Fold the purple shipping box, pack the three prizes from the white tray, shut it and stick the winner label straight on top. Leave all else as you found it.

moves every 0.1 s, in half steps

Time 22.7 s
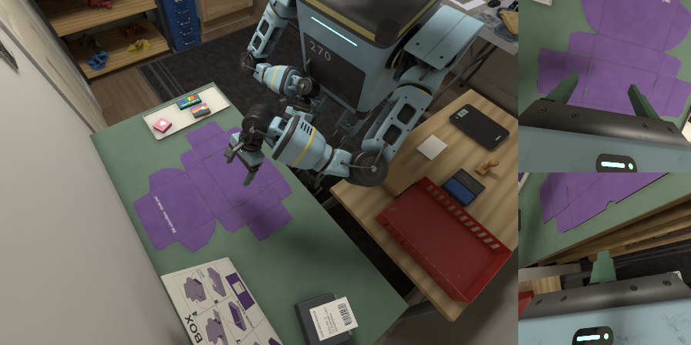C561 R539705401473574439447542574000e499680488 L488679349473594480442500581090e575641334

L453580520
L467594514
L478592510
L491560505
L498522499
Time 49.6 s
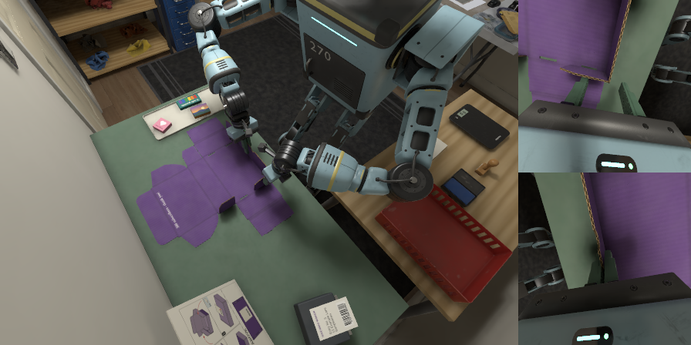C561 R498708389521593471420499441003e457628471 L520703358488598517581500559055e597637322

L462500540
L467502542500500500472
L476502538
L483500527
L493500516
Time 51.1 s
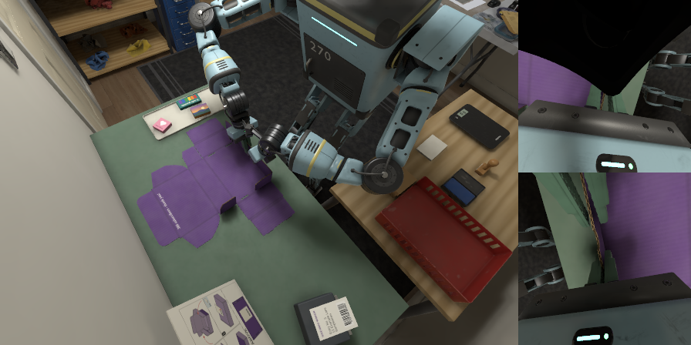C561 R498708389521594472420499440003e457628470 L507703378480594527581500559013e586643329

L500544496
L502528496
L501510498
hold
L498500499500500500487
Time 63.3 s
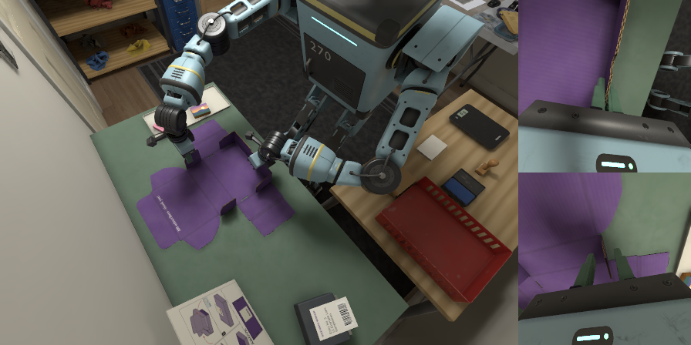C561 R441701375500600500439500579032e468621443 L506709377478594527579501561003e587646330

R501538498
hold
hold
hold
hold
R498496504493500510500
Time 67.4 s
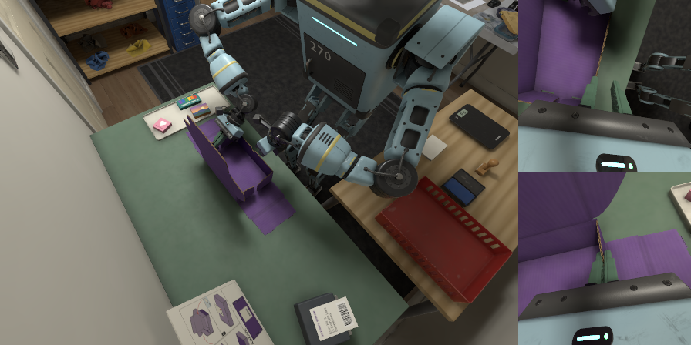C561 R463705391439563452439501579002e457628470 L514689377476594525574501567025e592638324

L541500444506436505500
L542510438506434505475
R498514505500500496500 L543514434506434505500
R498514505496500494500 L543512434506434505500
R498514505495502491500 L545512435505434504500
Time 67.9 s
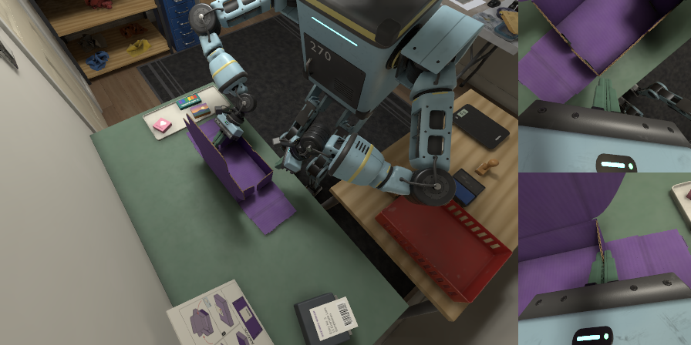C561 R462705391440563450438503578002e457628472 L525691361460591510522499598000e616640320

R498514505495502491500 L542514436505434504500
R497514507494500493500 L543514434506434505500e562496504
R497514507494500493500 L543514434506434505500e557492504
R498514505494502493500 L543512434505434504500e550496505
R498514505494502493500e500502509 L541516439504436506500e547502508
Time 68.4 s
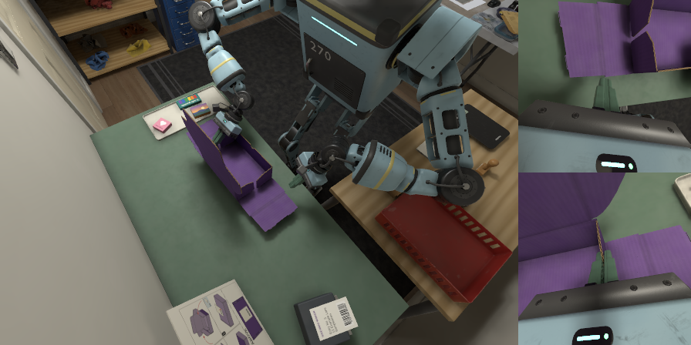C561 R462705392444563446438512578002e456629476 L538694343456589487461494592000e633639321

R498514505496502494500 L533534458494454519500e549514518
L521550479483472532500e551526528
L513542495484486526500
hold
hold
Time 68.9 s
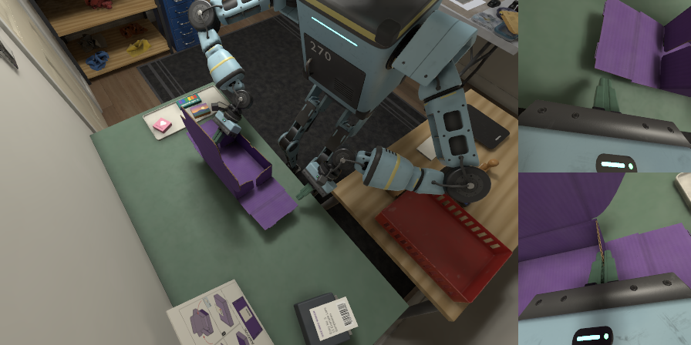C561 R462705392445562445439515578002e456628477 L543702337447578468441492580000e642643326

hold
hold
L500502500
hold
L500502500
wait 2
L498524499493500510500
L495544498486498520500
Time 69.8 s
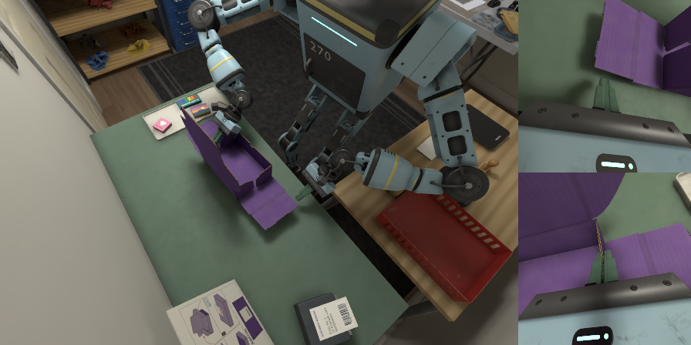C561 R462705392445562444439515578002e456628477 L543705337443575466441492580000e643645327

L490546493486498520500
L480536486489498515500
L472522479
R501514503 L468508479497500503500
R502514501506502501500 L472482489
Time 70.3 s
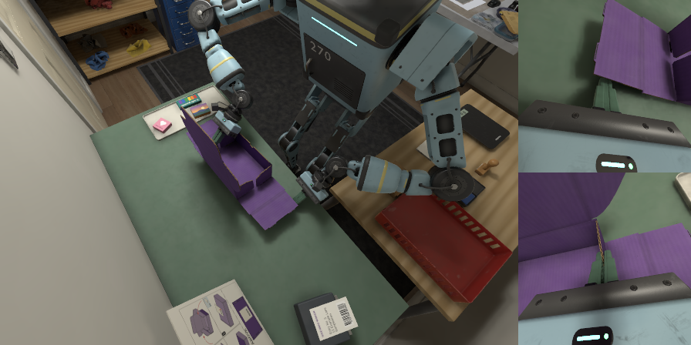C561 R462705392445562445439514578002e456628477 L537711333437566460441492580000e641652331

R502514501511502505500 L481462507e483490488
R502514501513500506500 L482452516504500500500
R502514501513500506500 L478454519509500500500
R503514499515500507500 L471458524517502501500
R503514499515500507500 L468460527525504503500
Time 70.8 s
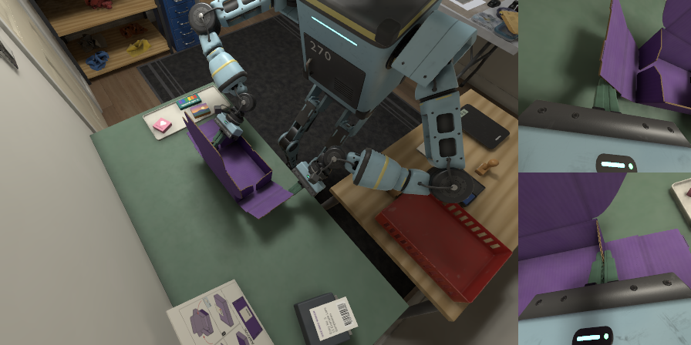C561 R462705391440563451439504579002e457628472 L531700338436569467441484579000e637650328

L464464530531504503500
L463468529534504502500
L463476529536506503500
L467480524534508502500
R501514503504500500500 L477480522525508498500
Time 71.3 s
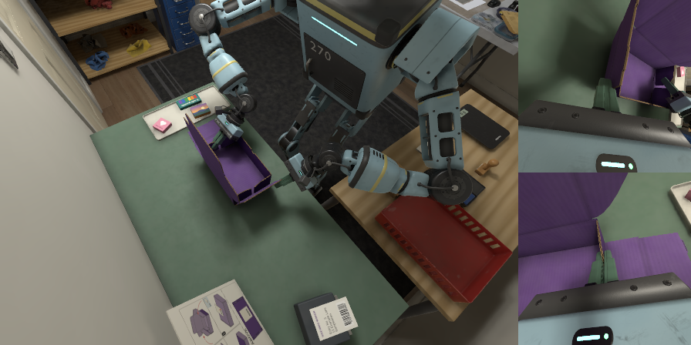C561 R462705391439563452439502579002e457628471 L522693345434574492446459574000e632647325

L483474523515506496500
L487470523509504495500
L487472523507504494500e475488488
L481478522506506492500
L474484519507506490520
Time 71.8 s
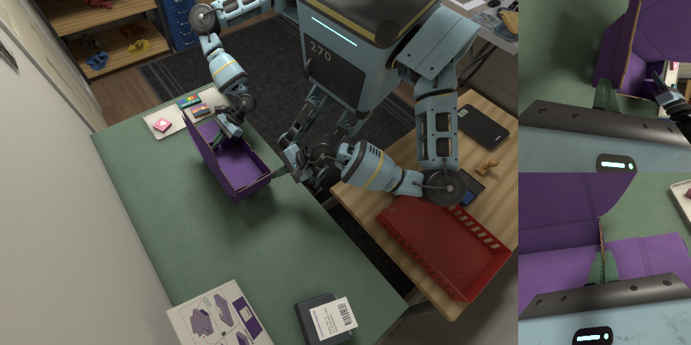C561 R462704391440563451439503580004e457628471 L518686351438579500446458573000e625644323

L471490506505506489500
L469498495504504491539
L466508498506504492500
R515516496 L463516503509504495529
L461522509510504498500
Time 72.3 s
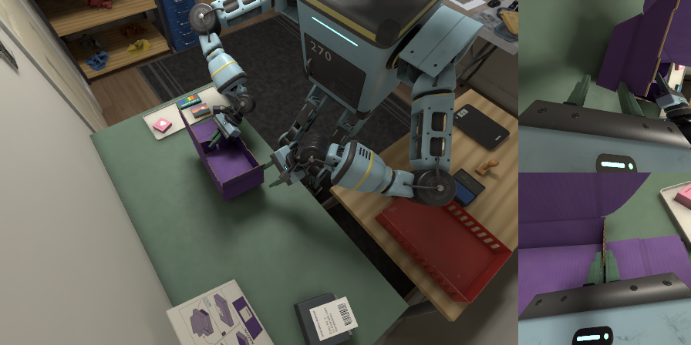C561 R459704393436563456444500583006e457628471 L513686348444583502445461574054e617643322

L459528512510504498515
L457530513
L465534504504498500500
L479528497
L484528497
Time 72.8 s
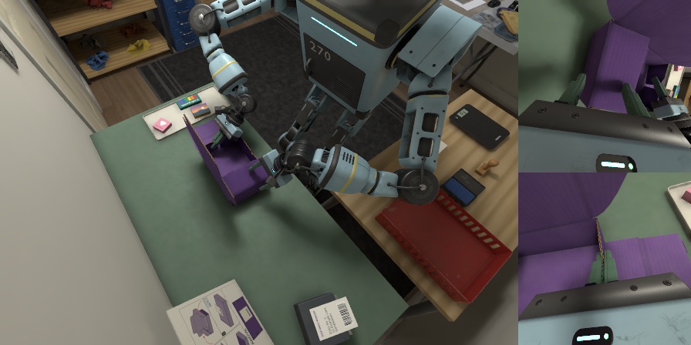C561 R462705391438563453440501580002e457628470 L505693350444582507447458573066e610647325

L483530499
L482532501499500497490
L484532497492500494500
L486528496485500489500
L493518497
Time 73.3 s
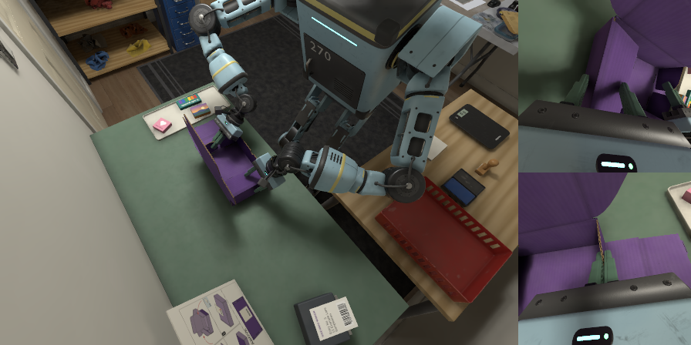C561 R462705391438563453440501580002e457628470 L501700350448585502445465576056e604650327

hold
L499502497498498499500
hold
hold
hold
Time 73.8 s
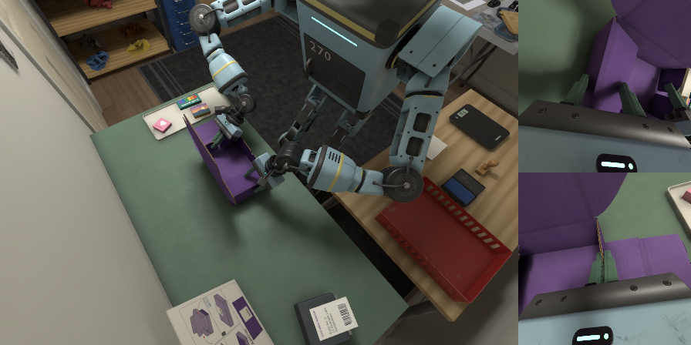C561 R462705391438563453440501580002e457628470 L501701350449586501444466576056e603650328

L495510496490500493490
L494516493482500487482e465492504
L492516494479500484500
L489516495481502485493
L489518491481500485500
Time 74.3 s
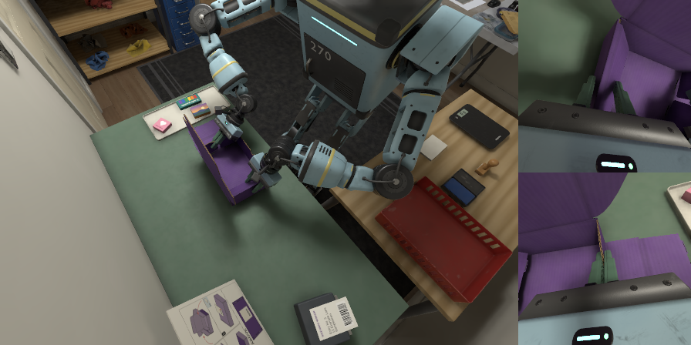C561 R462705391438563453440501580002e457628470 L501703348460591486441486580034e595648329

L488520492482500487500
L488524492484500493500
L488528492490500498500
L491524496494500499500
L496514498
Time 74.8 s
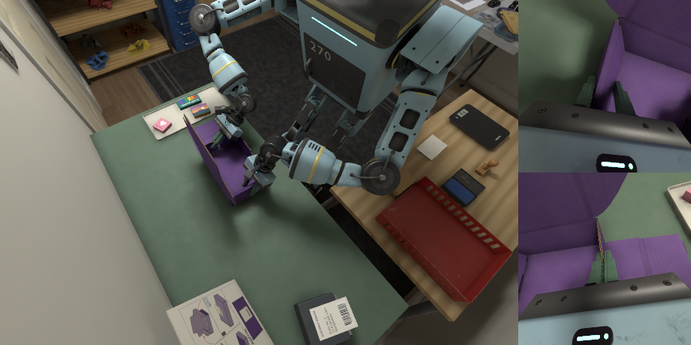C561 R462705391438563453440501580002e457628470 L498707346465590475441499580034e589649332

hold
hold
R498502499500500500500 L498500499
hold
hold
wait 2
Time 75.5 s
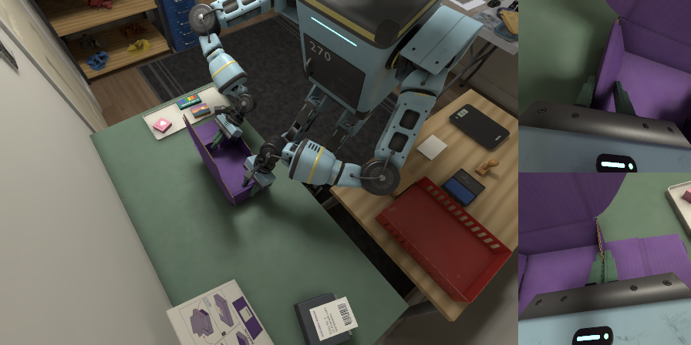C561 R461705391439563453440501580002e457628471 L498707346465590476441498580033e589649332

L498512499498500499500
L496522498496500500490
L500520496496500498467
L503512497498500499500
R503502497 L506512492
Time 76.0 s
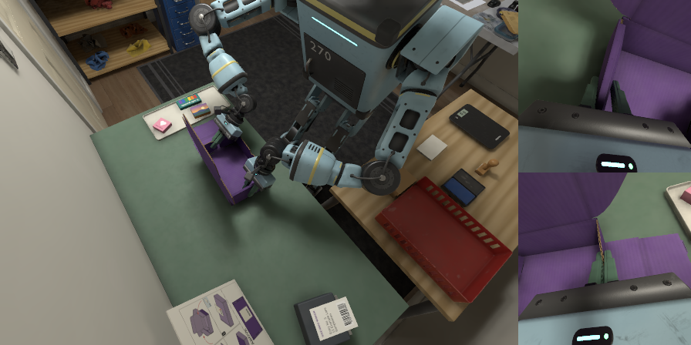C561 R461705392438564454441501580002e457628471 L498709345463590475441498581022e590650332

L509512491
L507514490
L504514495
L502514495491496505500
L502516495488496512500
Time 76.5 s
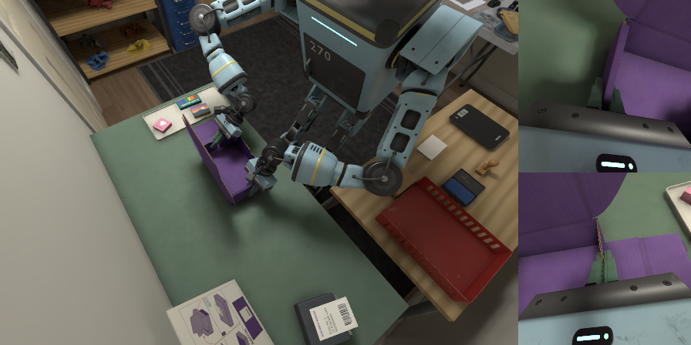C561 R461705392438563454441501580002e457628471 L499709344462588473443500582010e591650331

L503516497491494511500
hold
hold
hold
L504522495494494499508
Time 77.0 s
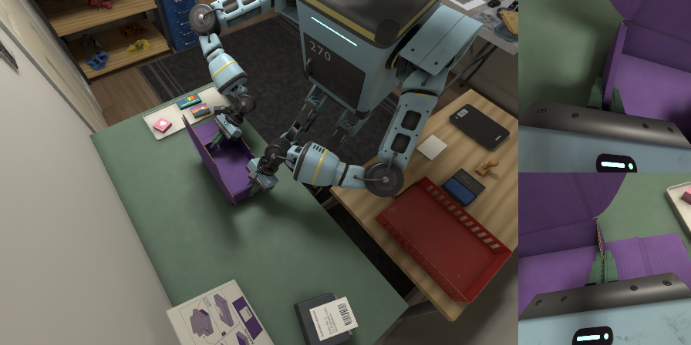C561 R461705391438563453440501580002e457628471 L499709344458586471443500582009e592651331

L507528494489494495500
L507534494485494493500
L507532494485494489508
L507536494486494487500
L507538494487494490508
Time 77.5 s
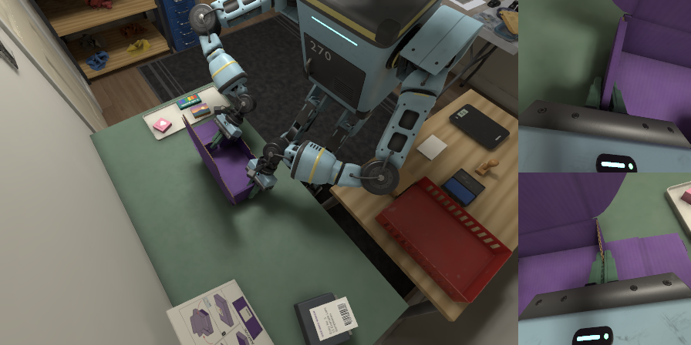C561 R461705391438563453440501580002e457628470 L499711343462585464443509582015e590652333

L507538494488494492508
L506536496489494495508
L506534496491492496500
hold
L504534495491492496508
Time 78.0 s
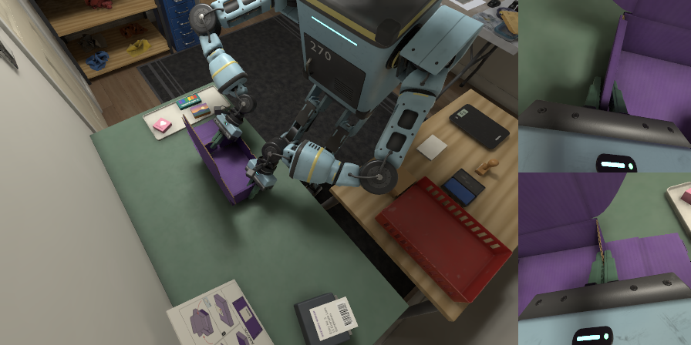C561 R461705391438563453440501580002e457628471 L499711343463585463443511582016e589652333

hold
L503534497492494498508
hold
hold
R504502500500498500523 L503524499499498502490e504504502
R506496501 L503516499506500507500e513500495
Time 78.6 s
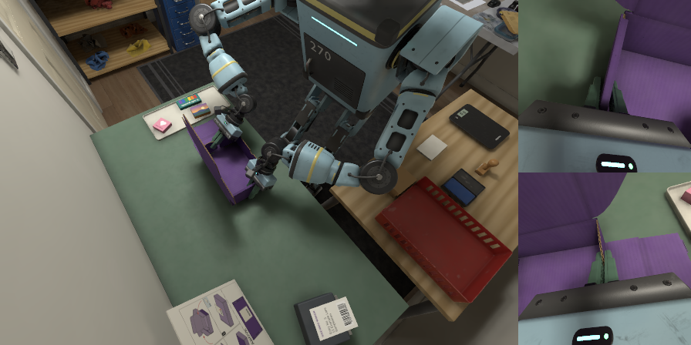C561 R461704391438563453440501580010e457628471 L499711343463586465443509582015e589651333

R516464507 L500508500508504510500
R525430518e487462514 L501500498506506511494
R525424536502500495500e483454527 L502498496504504511495
R525444555508502488500e482458544 L502500496505502509495
R520476577509504480500e484470563 L501500498506500507495
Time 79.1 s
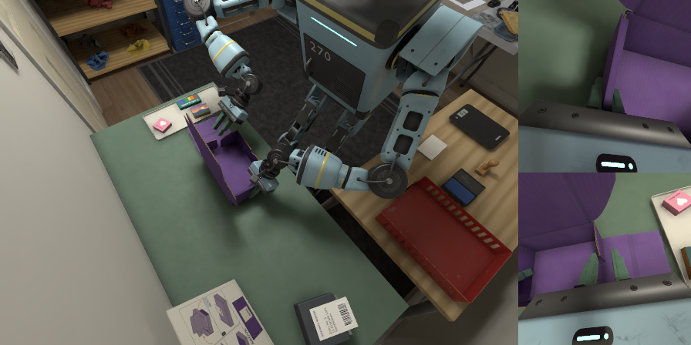C561 R468689401442568455440502580025e454620477 L499711343456586475446496584009e594651330

R513504592511504476475e489480583 L501502498506500507500
R510520599512504473500e494488594 L500502500508500506500
R511522597512504473500e498484596 L501502498508500506500
R511524597512502473500e504482597 L501502498508500506500
R510526593511504476500 L501502498507500508500
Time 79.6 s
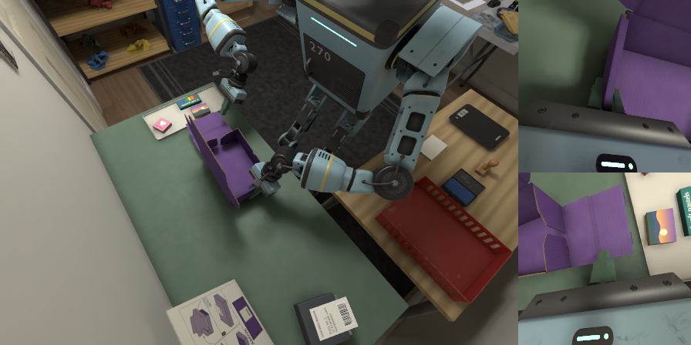C561 R470694427460585465444507583000e452615502 L500711343451585481446487583009e598651329

R510542569499504497500e519534570
R510556542486504520500e521570536 L500502500
R507542519486504520500
hold
hold
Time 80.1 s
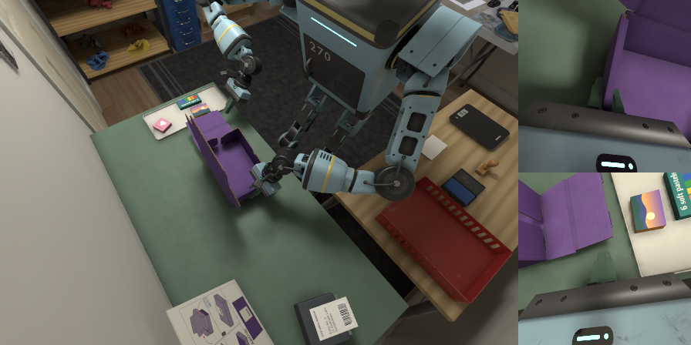C561 R472702435452579461446508584000e456624511 L500711343450585482446486583009e599651329

hold
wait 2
R495524498493500510500
R489544495486502520500
R484546491486502520500
R478534486491500516500
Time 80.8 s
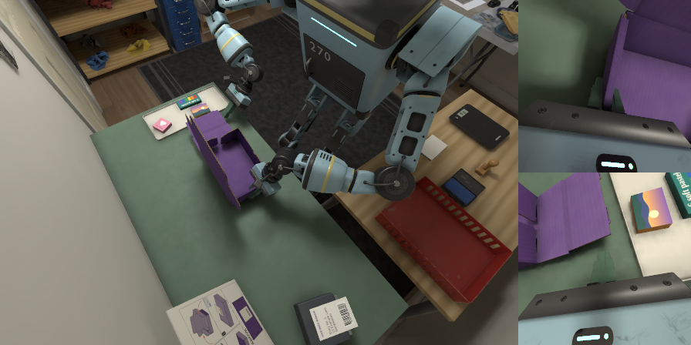C561 R470709434444570456446509584000e458631509 L500711343451585482446486583009e599651329

R470522480496500509500e500510480
R467508476498500504500e495494482
R481482478e493486490 L498502499496500498500
R499462482e494484495 L497502501491500496500
R511454481497500497500e494482495 L497502501489500495500
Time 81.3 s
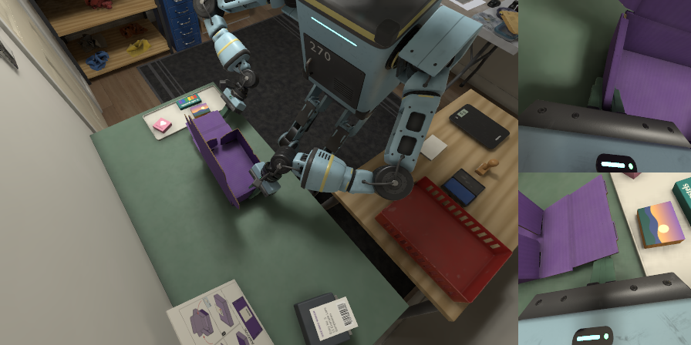C561 R465708429441567455446508584000e457631505 L500711343452586480446490583009e597651329

R514454474494500493500 L499502502489500495500
R515456467493498486500 L498502504487500494500
R517460464490498478500 L498502504487502494500
R516466459486496472500
R520472456484494468500
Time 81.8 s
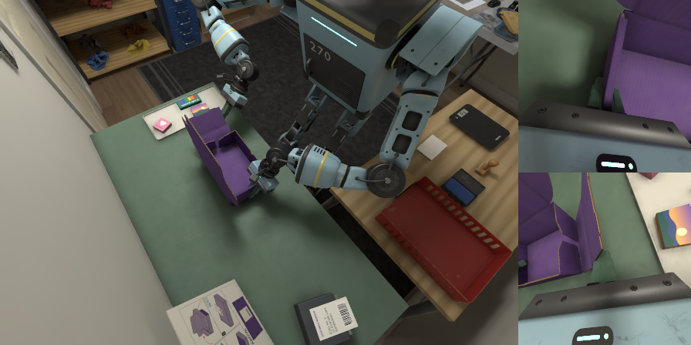C561 R469697420453572449447523582000e455625506 L499711343457586472444499583009e594651331

R517476457484494467500e496474509
R515480463486494467500e496474509
R512476468491494476500e496476500
R515474476498494486500
R516472479502494490500 L499500502496506500500
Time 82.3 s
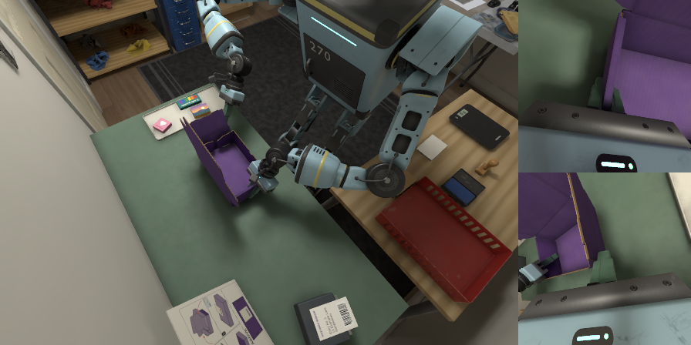C561 R474691411473576440451542576000e454619507 L499711343457586473443498582009e594651331

R516472479504496491500
R514476474504496491500 L501502498
R510482469506494492520
R496488470508494493500
R486496474508494493540
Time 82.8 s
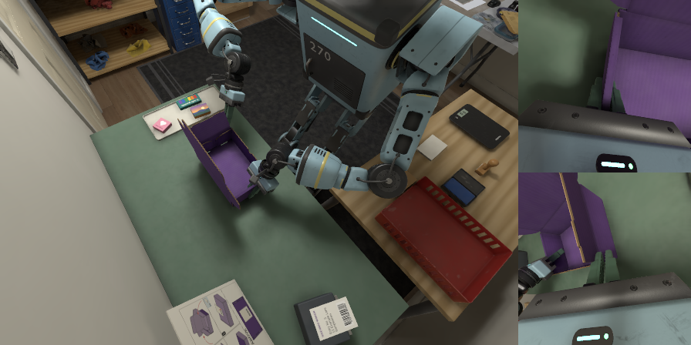C561 R475686405480581445451540577012e452614500 L499711343457587475444496583011e594651331

R486504474505496494500
R490508469502496492532e496490474
R494514464e497496472
R498516462497494492515
R495524467496498494500 L493500521491510500494
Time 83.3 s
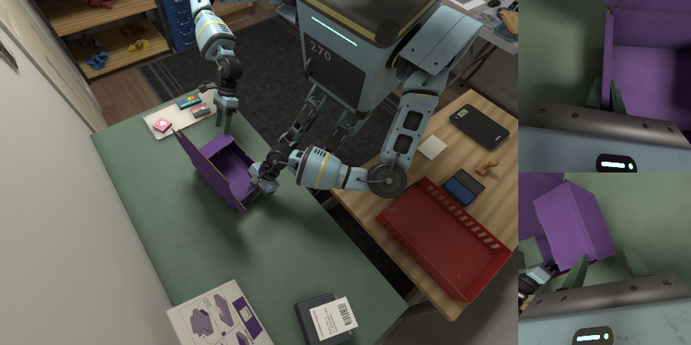C561 R472689400485583447450540577065e452612494 L500711341459587472442498582013e594651331

R490528474497500497500 L496500514493508501494
R491530481 L500502504495506502494
R493528481 L499502502498506504495
R495528482 L500502500498504504495
R494530484502502501490
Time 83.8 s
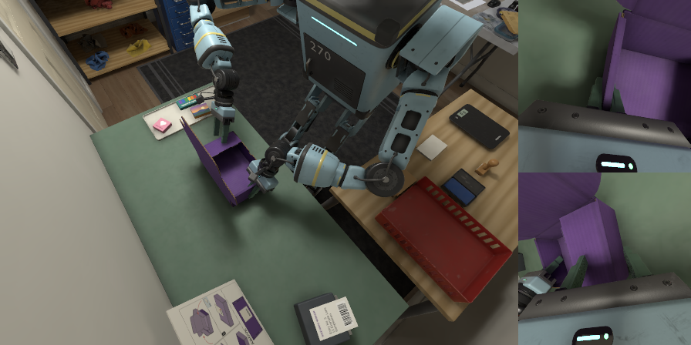C561 R470696394487583446450542576066e452617489 L499711343459586471444501583009e593651331

R493530486508502506500
R492528488516500509500e504500453
R494520493512500508500e501496463
hold
hold
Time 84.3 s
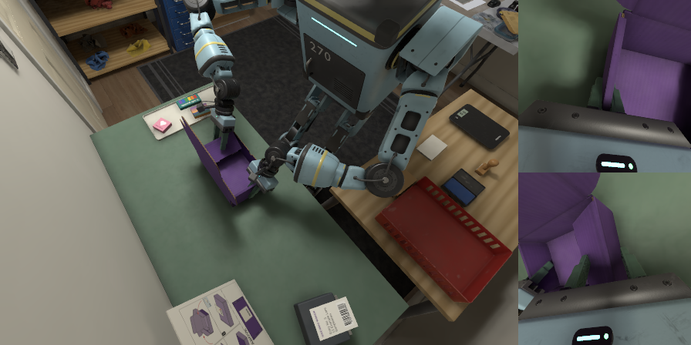C561 R469701391483586452449534579056e453618482 L499711343459587471444501583009e592651331

hold
R500502500502500501490 L500502500
R498508495510500507500
R495514491519500511490
R494518495524500515500
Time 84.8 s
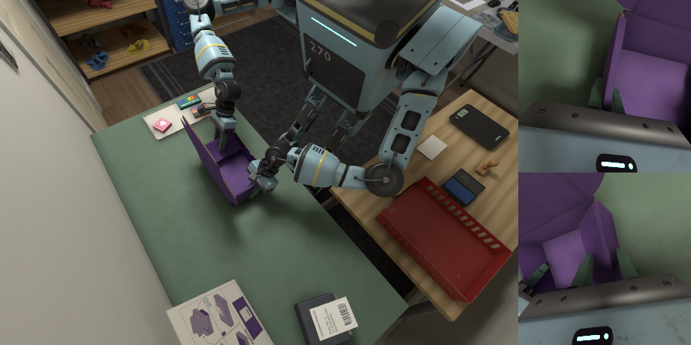C561 R468702391479588458447526581039e453617477 L500711343459587471444501583009e593651331

R491516496524500515494
R487516499522500514500
R486516496520500514500
R488522497515500511500e513502462
R489526495507502510500e511508472
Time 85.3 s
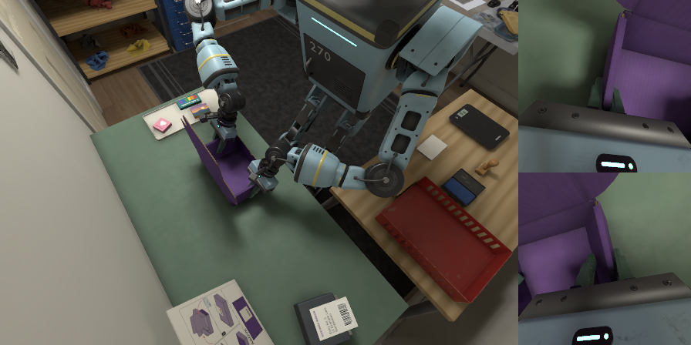C561 R466706390468591474445504584033e456616465 L499711343459586471444501583009e593651331

R489526495505502509500
R491526496503500508467
R491514500502500505500
R495506506
R493504510
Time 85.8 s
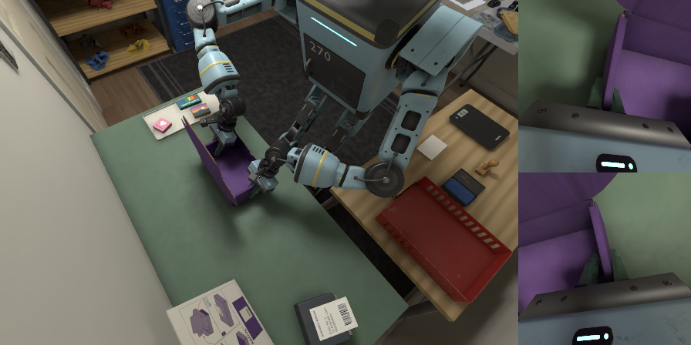C561 R464710390464590475445501584018e457619463 L500711343459587472444501583009e593651331

R494506508
R496504505
R496504505501502503500
R496506505496502509500
R496510505493502516500 L499500502498502504500
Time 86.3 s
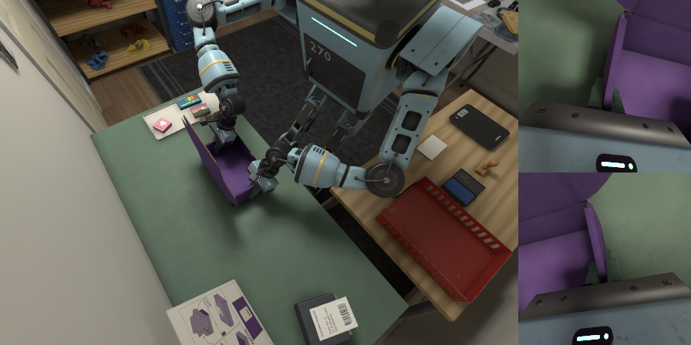C561 R463710391462589475445500583009e457619464 L499711343458586471445501583009e593651331

R497512503493502516500 L499502502
hold
hold
hold
R498518505503502508508 L499500502498502504508
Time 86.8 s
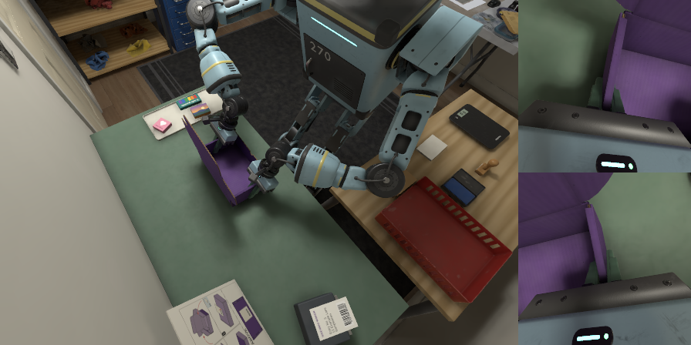C561 R463710391458586472445500583009e457620464 L499711343458586472445501583009e593651331

R497522507508502510500
R497526507512504512508e514510469
R496528509515504511508 L499500502498502504508
R496532509515504511508
R496536509515504511508
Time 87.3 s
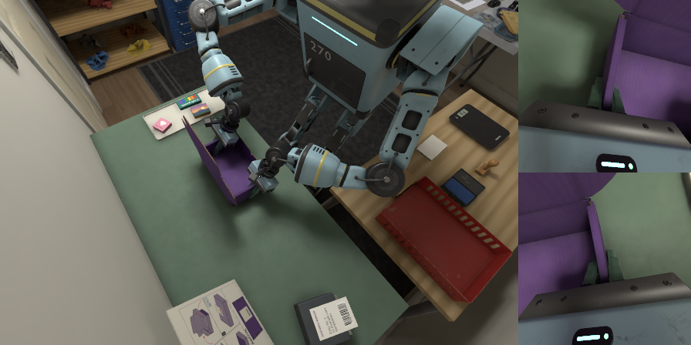C561 R462711391454585476444492582014e458620461 L499711343458586472445501584010e593651331

R497536507513506510508
R497534507509506509508 L499502502
R498528505500506504508 L500506500494502499500
R498518504494506499500 L502512496488502497500
R499510502488504497500 L502518495486500496500
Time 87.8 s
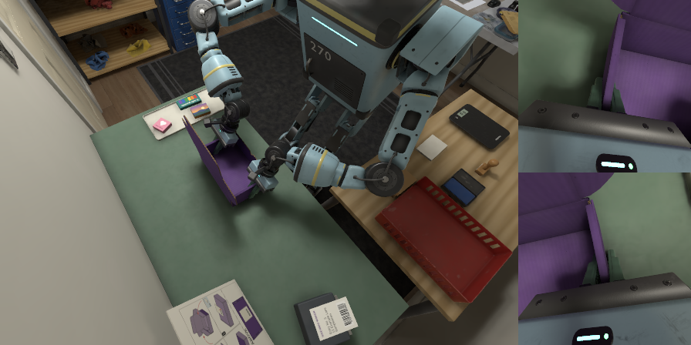C561 R463712391455586477445494583014e458620461 L499711343459586469446504584010e592651331

R500502500486502498500 L505524494485500495500
R500500500489500499500 L505530494484498493508
R500502500494498499508 L505534494484496493508
L505534494487496494508
R499506502499500502508 L505534494489494495508
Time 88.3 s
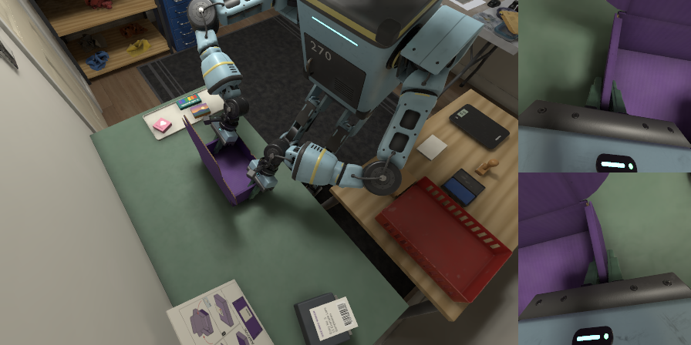C561 R463711391456586472445500584011e457621464 L500711343461585466448510585013e591651332

hold
L504534495490494498508
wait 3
R499506502500500500508
hold
hold
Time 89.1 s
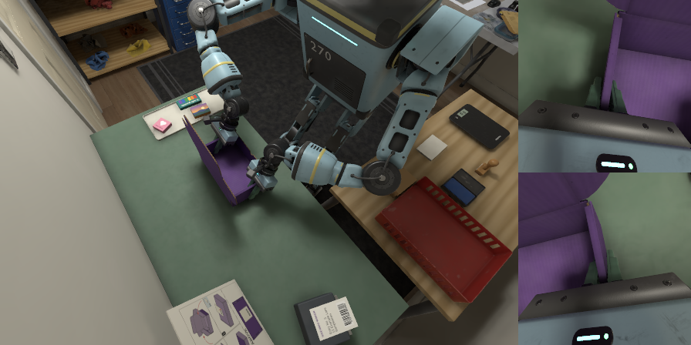C561 R463711391456585471445500584010e457621464 L500711343461585465448511585014e590651332

R498506504502502501518 L503516499505492504490
R500498504e499492497 L500502500517490512514e521500492
R513460510e493468506 L501498498511494509500
R527414517e485446518 L501492498
R529392524e485438528 L507462503
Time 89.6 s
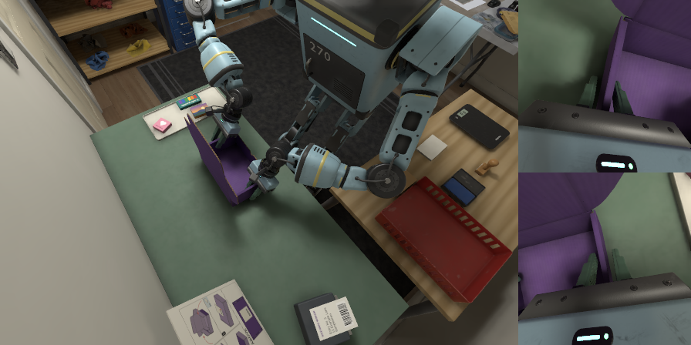C561 R466699394456585472446499584028e455615466 L500710343458586472444500583028e593651330

R521400536500500500540e484438539 L514428508497500501500
R493424558502500495540e483442567 L516408509
R466458584508500486528e482454597 L521416507
R446480594509500484500e487466615 L525424485507500499500
R440496598509502484500 L532448459517502497500
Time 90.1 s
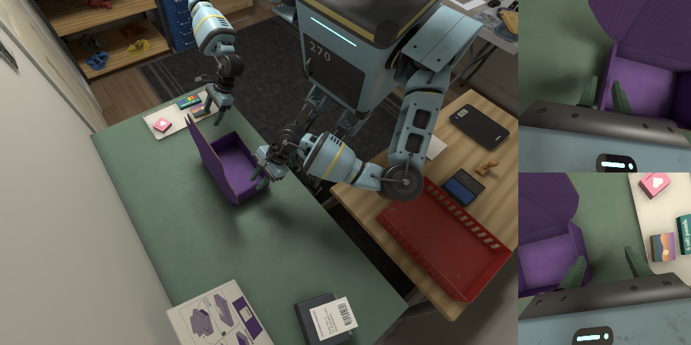C561 R459684414463590477446500584070e451601487 L506688342458587474444498583028e597642324

R439508595509502484500 L538476436524502496500
R440516593508500486500 L539496423526502496500
R440522593508500486500 L539506419528502497500
R437524594508502486500 L535506424526502496500
R437526594510502487500 L522504453516500499500
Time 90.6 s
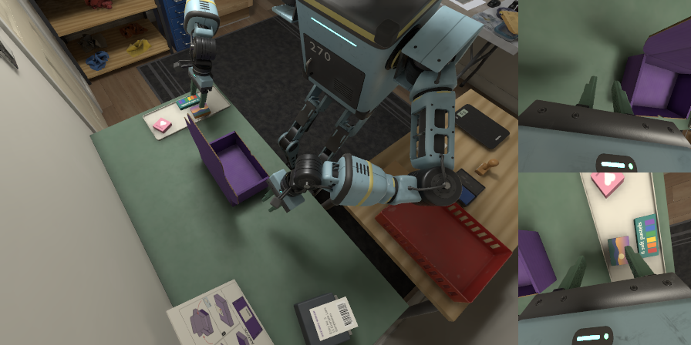C561 R442689439475596484447500585070e455602516 L515686322460592496445480581028e613636318

R438526593510500487500
R437526594508500486500e527524561 L500502500
R442522588508500486500
R465514557506500492500
hold
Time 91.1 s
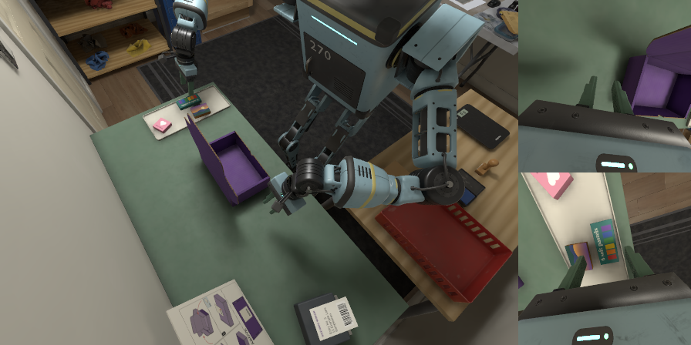C561 R429694460485598491447500585070e461606530 L516686322461592497445479581028e614635319

hold
hold
R500502500
hold
hold
R501502498
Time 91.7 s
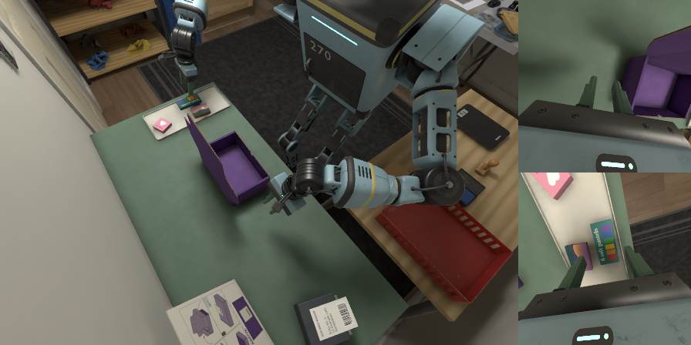C561 R429694459485598491447499585070e461606530 L516686322460592497445479581028e614635319

hold
R500502500
hold
hold
R497534501506502492497
R494568504510502483500
